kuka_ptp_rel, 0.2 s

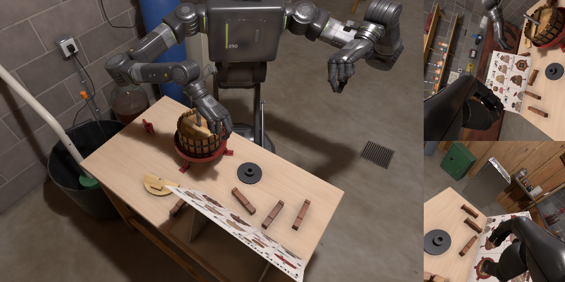R joints 75 47 -62 117 65 -62 15, 490 -91 255, 23 7 -97, 62 76 21, 34, tips 15 22 124, 24 71 125, 7 71 126, -10 41 66, -21 39 60. L joints 66 61 -19 117 92 -85 -31, 442 260 403, 50 4 -87, -31 94 -13, 0, tips 15 -43 123, 24 -50 125, 6 -51 125, -10 -41 60, -21 -40 54. Torso joints 266. Base. Camera 1085 -76 949, -63 -4 -78, -3 100 -3

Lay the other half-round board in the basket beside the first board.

R: PTP_REL {A1 -5.16, A2 5.05, A3 1.02, A4 0.98, A5 -7.52, A6 1.89, A7 8.81}
R: GRIP(34.0)
